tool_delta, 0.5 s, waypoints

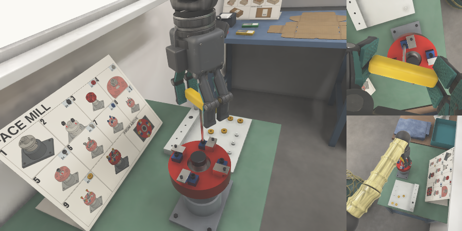R 18 256 356, -1 100 1, 51 1 -86, 82. Base. Camera 522, -8 61 79, 99 14 0

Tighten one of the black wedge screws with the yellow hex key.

R501500503499500572490 B500500500
